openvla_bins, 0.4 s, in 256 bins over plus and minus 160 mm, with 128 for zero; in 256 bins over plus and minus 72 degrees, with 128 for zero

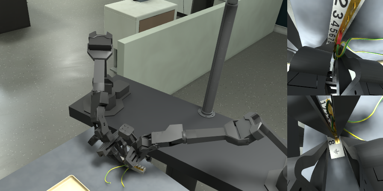R -81 262 1177, 47 85 23, -49 47 -73, 24. L -69 255 1157, -54 49 68, -47 50 -73, 4. Camera 1746, 6 -83 -56

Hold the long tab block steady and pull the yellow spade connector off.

126 128 127 128 128 128 55 126 123 124 129 127 129 0
